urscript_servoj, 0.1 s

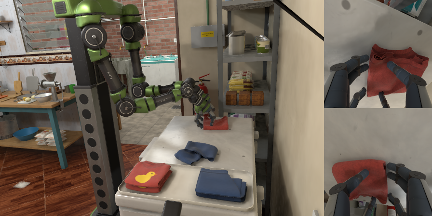R joints -32 10 91 -14 -54 -149, 555 63 33, 11 18 -98, -98 -13 -14, 40, tips 0 -29 145, 12 28 147, -12 28 146. L joints -6 -4 107 -11 -56 -157, 538 179 32, 16 -8 -98, 97 22 13, 40, tips 0 29 145, 12 -28 146, -12 -28 146. Torso joints 687. Base. Camera 790 -1316 598, -32 90 -30, 95 31 -9
servoj([-0.5555, 0.1732, 1.5833, -0.2466, -0.9373, -2.6040]) # right
rq_move(173) # right
set_thumb([0.000, -0.029, 0.145]) # right
set_index([0.012, 0.028, 0.147]) # right
set_middle([-0.012, 0.028, 0.146]) # right
servoj([-0.1090, -0.0671, 1.8656, -0.1889, -0.9763, -2.7407]) # left
rq_move(174) # left
set_thumb([0.000, 0.029, 0.145]) # left
set_index([0.012, -0.028, 0.146]) # left
set_middle([-0.012, -0.028, 0.146]) # left
set_torso([0.687])
set_base([0.000, 0.000, 0.0000])

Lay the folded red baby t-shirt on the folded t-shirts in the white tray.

servoj([-0.5551, 0.1717, 1.5597, -0.2508, -0.9126, -2.5967]) # right
rq_move(174) # right
set_thumb([0.000, -0.030, 0.145]) # right
servoj([-0.1092, -0.0696, 1.8452, -0.1920, -0.9526, -2.7348]) # left
